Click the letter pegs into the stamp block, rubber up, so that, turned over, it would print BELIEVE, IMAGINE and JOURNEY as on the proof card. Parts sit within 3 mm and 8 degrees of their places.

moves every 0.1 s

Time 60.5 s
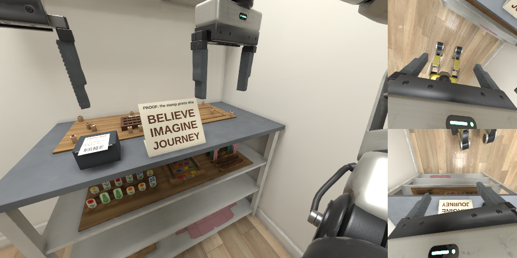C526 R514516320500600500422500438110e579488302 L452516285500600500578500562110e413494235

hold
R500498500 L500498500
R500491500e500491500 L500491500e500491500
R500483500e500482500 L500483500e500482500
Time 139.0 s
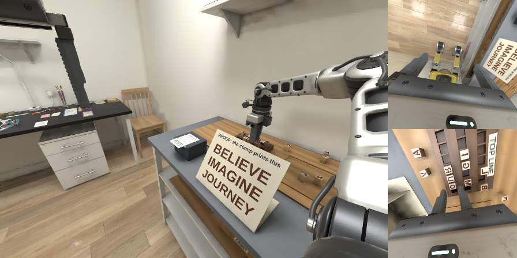C526 R567581384500600500579500561028e585509316 L452515285500600500578500562110e413494235

hold
B503500500
B510500500
B521500500
B532500499
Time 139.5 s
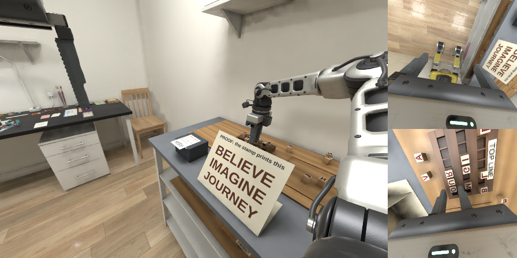C526 R567581384500600500579500561028e584510316 L452515285500600500578500562110e412494235

B542500499
B551500499
B558500499
B563500499
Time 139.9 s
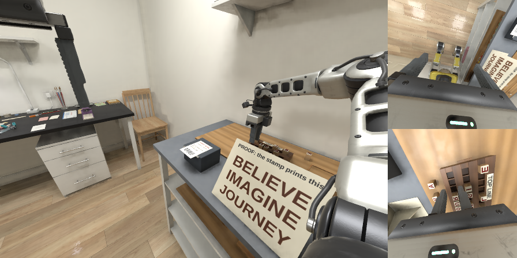C526 R567581384500600500579500561028e585509316 L452515285500600500578500562110e413494235

B566500499
B567500499
B566500498
B564500498
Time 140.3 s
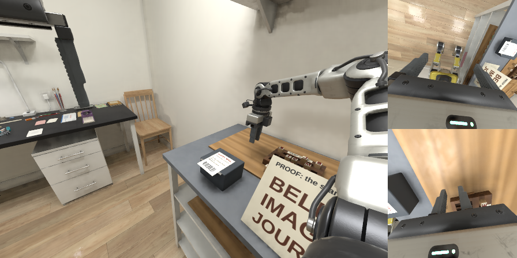C526 R567581384500600500579500561028e585509316 L452515285500600500578500562110e413494235

B560500499
B555500499
B547500499
B538500499
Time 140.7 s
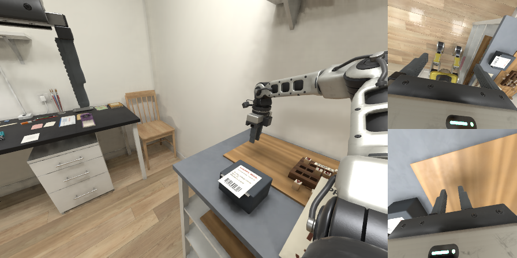C526 R567581384500600500579500561028e585509316 L452515285500600500578500562110e413494234

B527500500
B517500500
B507500499
B501500491
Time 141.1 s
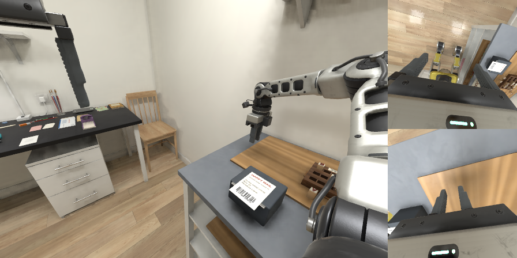C526 R567581384500600500579500561028e585509316 L452515285500600500578500562110e413494235

B499500478
R501500500 B499500462
R501501500 L501500501 B500500449
R502500499 B501500439
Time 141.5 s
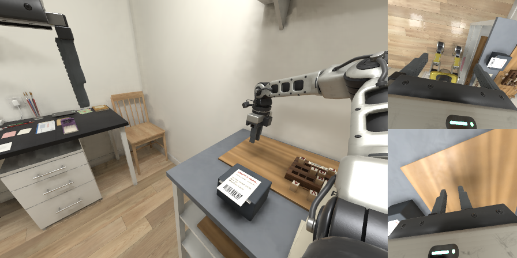C526 R567581384500600500579500561028e585509316 L452515285500600500578500562110e413494235

B501500432
B500500427
B500500426
B500500429
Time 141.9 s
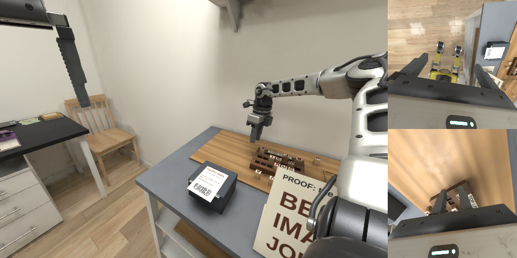C526 R567581384500600500579500561028e585509316 L452515285500600500578500562110e413494235

R500500500 B500500435
B500500444
R500500500 B500500455
B500500469
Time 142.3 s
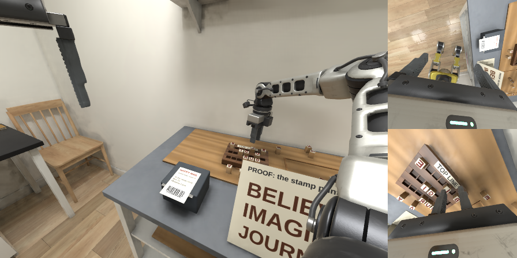C526 R567581384500600500579500561028e585510316 L452515285500600500578500562110e413494235

R498500501 B500500484
R497500501 L499500499
hold
L499500500
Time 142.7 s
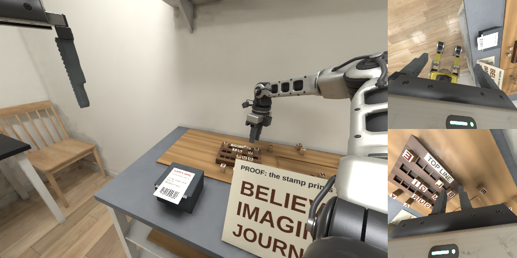C526 R567581384500600500579500561028e585510316 L452515285500600500578500562110e413494235

hold
hold
R501500500500501500504
R508500502500509500500
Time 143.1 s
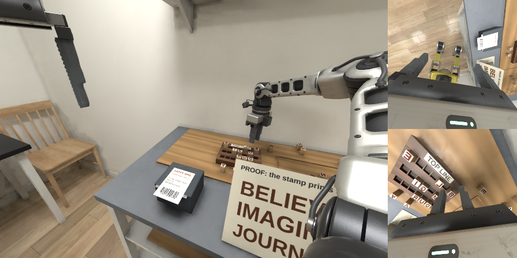C526 R567581384500600500580500560032e585509316 L452515285500600500578500562110e413494235

R517500504500519500500
R527501505500529500500
R533502506500536500500
R536504507500539500500
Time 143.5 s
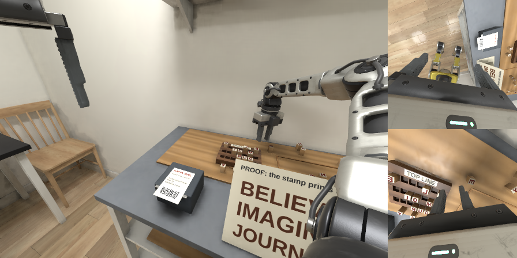C526 R579582387500600500598500518032e585511316 L452515285500600500578500562110e413494235

R535506507500539500500
R530506506500533500500
R522506504500524499500
R512506502500513499500
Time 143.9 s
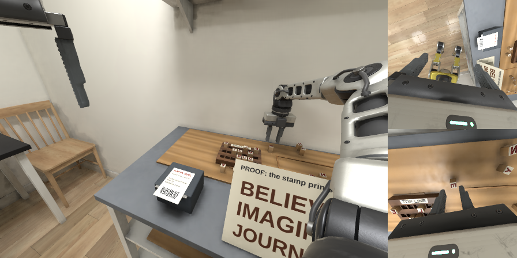C526 R590584389500600500597500475032e585514318 L452515285500600500578500562110e413494235

R504505501
hold
R499501500
hold
R500500500500500500500
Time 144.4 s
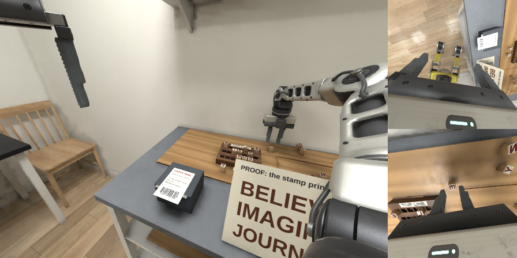C526 R591585389500600500596500474032e585515319 L452515285500600500578500562110e413494235

R500501500
R500508500
R500516500
R500520500
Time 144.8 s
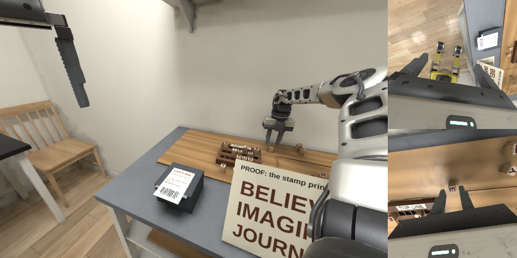C526 R591590389500600500596500474032e585516319 L452515285500600500578500562110e413494235

R500519500
R500512500
R500505500500500500477
R500502500
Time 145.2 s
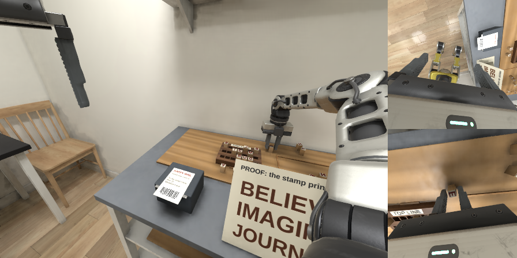C526 R591594389500600500596500474017e586519320 L452515285500600500578500562110e413494235

hold
hold
R500499500
R500490500
R498478500500501500500
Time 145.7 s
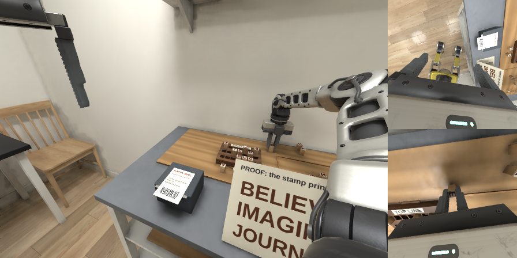C526 R591592389500600500596500473017e586518319 L452515285500600500578500562110e413494235

R490468499500508500500
R480466497500517500500
R468476495500527500500
R460489494500534500500
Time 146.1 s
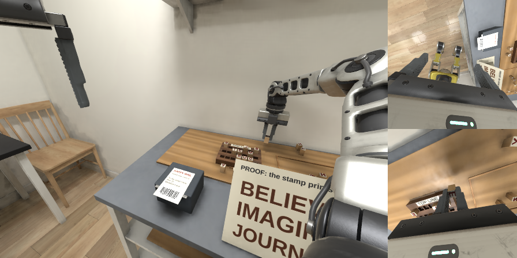C526 R580580387500600500584500446017e583509317 L452515285500600500578500562110e413494235

R457496494500537500500
R457497494500537501500
R456498494500537501500
R456500494500538501500
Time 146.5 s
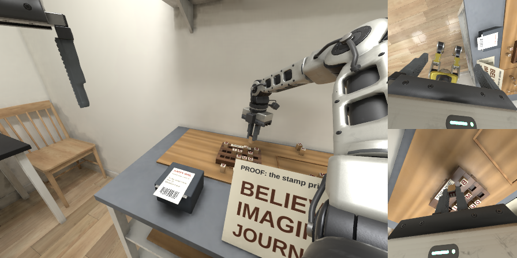C526 R562579385500600500544500410017e573500318 L452515285500600500578500562110e413494235

R457501494500538500500
R457502494500537500500e480493504
R457503494500537501500e489499504
R459503494500537501500e491501505
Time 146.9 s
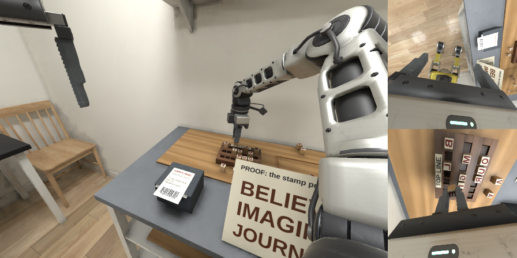C526 R543580382500600500490500401017e564496319 L452515285500600500578500562110e413494235

R465501495500531500500e492502505
R473500496500523500500e496504504
R486502498500513501500
R496504500
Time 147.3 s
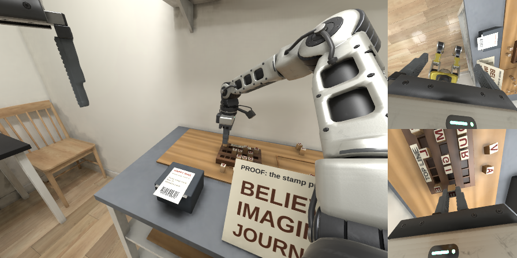C526 R534581381500600500462500407017e562497321 L452515285500600500578500562110e413494235

hold
R500501500
hold
hold
R500505500
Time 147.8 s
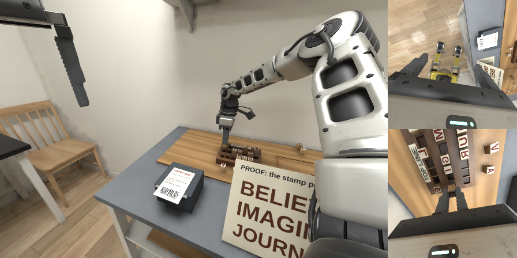C526 R534581381500600500462500407017e562497321 L452515285500600500578500562110e413494235

R500510500
R500513500
R500512500
R500510500
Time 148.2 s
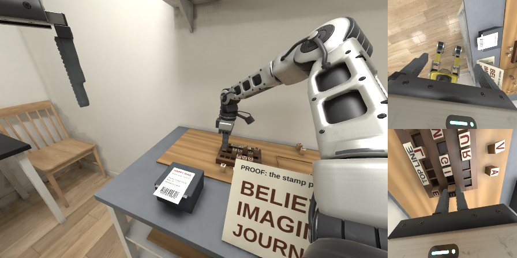C526 R534586381500600500462500407017e561499322 L452515285500600500578500562110e413494235

R500509500
R500510500
R500510500
R500509500
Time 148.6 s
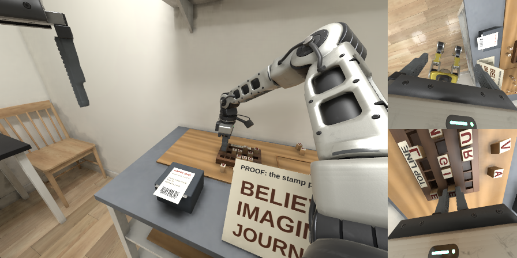C526 R534590381500600500462500407017e561500324 L452515285500600500578500562110e413494235

R500509500
hold
R501505500
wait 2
R500502500
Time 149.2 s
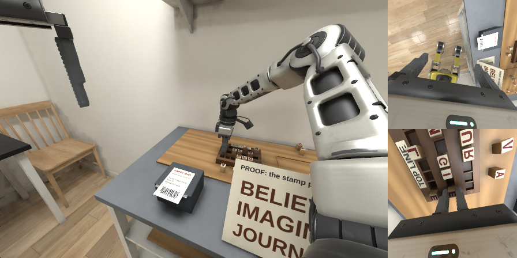C526 R534591381500600501462500407017e561501324 L452515285500600500578500562110e413494235

R500500500500500500515
R500499500500500500511
hold
hold
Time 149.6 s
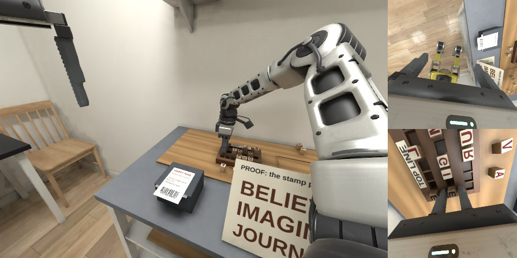C526 R534590381500600500462500407028e561500324 L452515285500600500578500562110e413494235

R500498500
R500487500
R500477498500500500504
R501480490500499500500
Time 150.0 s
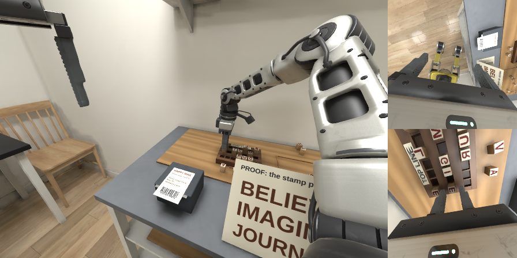C526 R534584380500600501463501407032e561498322 L452515285500600500578500562110e413494235

R503491478500497500500
R506497466500495500500
R507498457499494500500e526487477
R507500453499494500500e530492476
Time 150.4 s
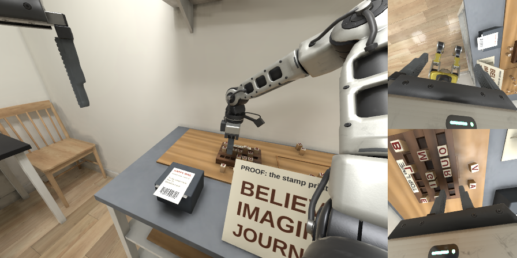C526 R536583365500600500469500405032e569492313 L452515285500600500578500562110e413494235

R506502455499494500500e524492476
R505503462500495500500e515492480
R504503472500497499500
R502505484499498500500
